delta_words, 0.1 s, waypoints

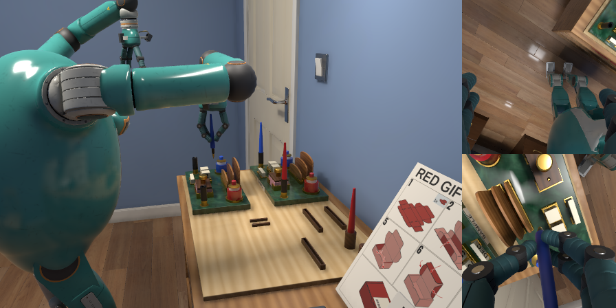R -65 318 1173, -2 100 0, -98 -2 19, 3, tips 0 -10 145, 12 10 147, -12 10 147. L -351 124 1377, 0 100 -1, 63 -1 -77, 126, tips 0 75 145, 12 -74 147, -12 -74 147. Base. Camera 507, -1 31 95, 100 3 0

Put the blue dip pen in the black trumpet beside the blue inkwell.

R left 60 down 10 away 80 cw 1 close 2t500504498i500496499m500498500 L down 1 tipaway 0 B501500500
